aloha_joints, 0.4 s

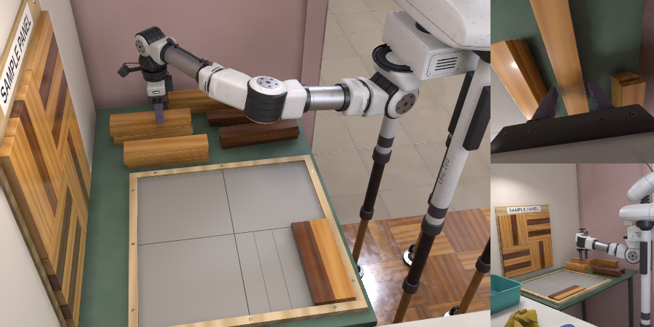R joints -11 101 91 70 -100 -93 -51, 812 -252 88, 0 0 -100, -12 -99 0, 57. Torso joints 537. Base. Camera 904 984 977, -20 -72 -67, -96 27 0
[-0.200, 1.760, 1.581, 1.216, -1.747, -1.626, -0.897, 0.52, 0.537, 0.000, 0.000, 0.000]

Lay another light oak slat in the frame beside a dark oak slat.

[-0.202, 1.758, 1.578, 1.217, -1.748, -1.624, -0.897, 0.32, 0.537, 0.000, 0.000, 0.000]
